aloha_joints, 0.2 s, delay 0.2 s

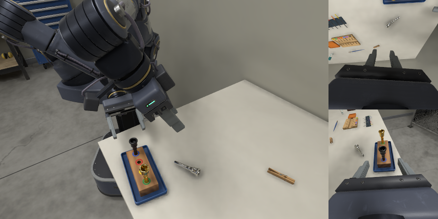R joints -26 67 30 110 39 -65 128, 456 184 90, 80 37 -47, 42 -91 0, 84. L joints -12 54 -25 33 -30 102 100, 605 336 270, -17 47 -86, -95 -30 2, 38. Torso joints 485. Camera 923 344 544, -78 -7 -62, -5 100 -5
[-0.213, 0.946, -0.431, 0.578, -0.518, 1.778, 1.748, 0.34, -0.458, 1.163, 0.523, 1.924, 0.688, -1.139, 2.226, 0.77, 0.485]

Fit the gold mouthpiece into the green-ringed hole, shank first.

[-0.212, 0.947, -0.431, 0.577, -0.518, 1.778, 1.747, 0.34, -0.470, 1.083, 0.565, 2.000, 0.760, -1.166, 2.217, 0.77, 0.485]
